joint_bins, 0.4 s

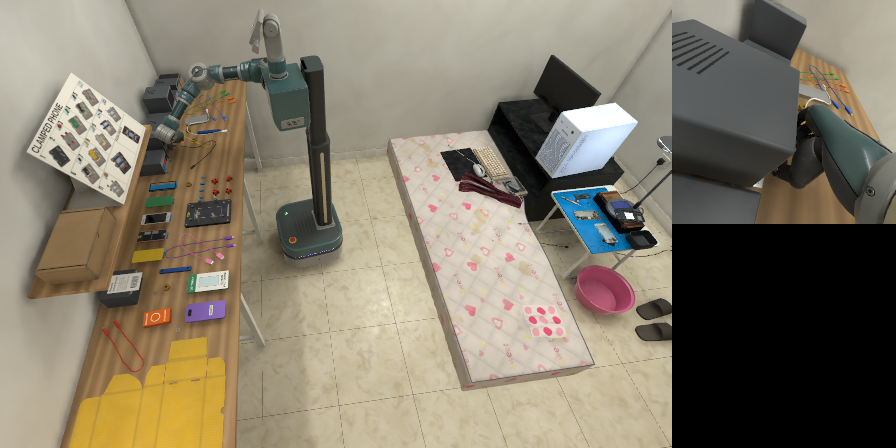R joints 85 22 -118 64 -112 94 -21, 632 -238 34, 20 -16 -97, -28 -96 10, 11, tips 17 30 106, 17 66 108, 6 44 68, -10 40 60, -22 40 54. Torso joints 702. Base. Camera 194 1417 1305, -15 -58 -80, -96 27 -1

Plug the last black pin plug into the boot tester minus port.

146 154 129 197 119 123 133 23 128 129 129 128 126 128 128 127 131 128 127 132 127 128 129 128 128 128 128
